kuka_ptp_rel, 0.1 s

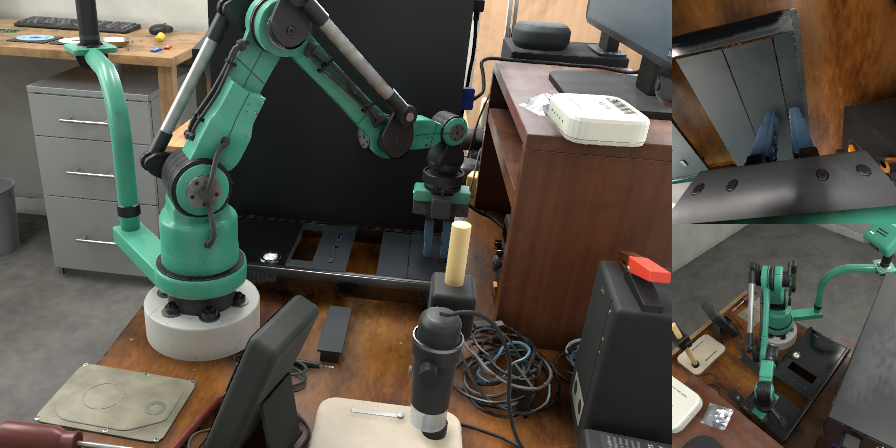R joints 12 30 134 -1 90 123, 335 -79 59, 0 -3 -100, 70 -71 2, 13. Camera -305 -656 481, 56 72 -42, 80 -60 4

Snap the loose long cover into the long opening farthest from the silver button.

PTP_REL {A1 0.14, A2 0.12, A3 0.12, A4 0.23, A5 0.01, A6 -0.13}
